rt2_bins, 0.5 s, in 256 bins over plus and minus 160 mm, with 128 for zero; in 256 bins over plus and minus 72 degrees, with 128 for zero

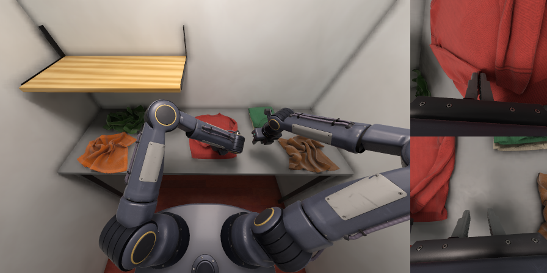R 454 -271 902, 26 2 -97, 9 -100 0, 32. L 490 -36 833, 52 41 -75, -59 -46 -67, 3. Base. Head 0 52. Camera 48 -2 1468, 61 0 -79, 0 -100 0

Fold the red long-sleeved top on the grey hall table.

0 128 128 128 128 128 128 180 128 128 128 128 128 128 196 128 128 128 128 128
